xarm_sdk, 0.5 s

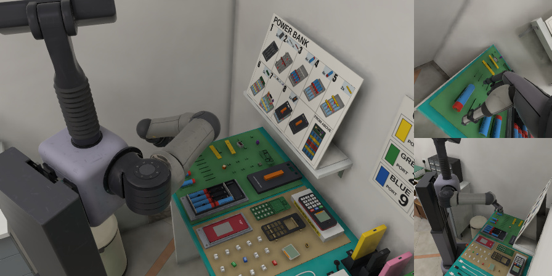R 447 112 45, 0 -1 -100, 88 -48 1, 55, tips 12 -7 104, 12 85 105, 5 37 62, -8 34 56. Base. Camera -285 -596 1052, 59 45 -67, 61 -79 0
arm.set_servo_cartesian([446.5, 111.9, 44.7, 179.7, 0.4, 61.2])
arm.set_gripper_position(579)
arm.move_thumb(12.0, -6.8, 104.3)
arm.move_index(12.5, 84.6, 105.3)
arm.move_middle(5.2, 36.7, 62.4)
arm.move_ring(-8.1, 34.0, 55.6)
base.move(0.0, 0.0, 0.0)

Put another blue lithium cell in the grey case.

arm.set_servo_cartesian([449.2, 125.4, 33.1, 179.6, 0.0, 61.2])
arm.set_gripper_position(580)
arm.move_index(12.5, 84.6, 105.4)
arm.move_middle(5.2, 36.8, 62.5)
arm.move_ring(-8.1, 34.0, 55.0)
base.move(0.0, 0.1, 0.0)
